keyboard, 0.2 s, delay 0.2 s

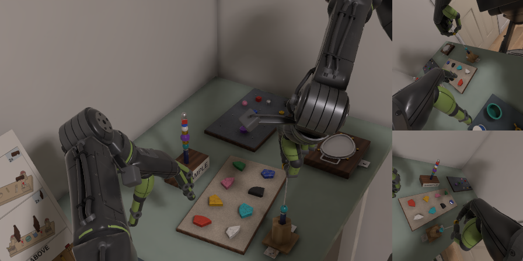R 145 609 740, 0 100 0, -5 0 100, 2, tips 18 34 106, 18 57 108, 7 45 65, -10 42 57, -22 41 53. L -82 653 696, 2 100 -1, -83 1 -56, 96, tips 15 12 123, 21 -106 124, 4 -106 125, -13 -107 122, -28 -104 102. Base. Camera 789, -2 57 82, 100 3 0

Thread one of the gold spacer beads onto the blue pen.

R> s1 q1 x2
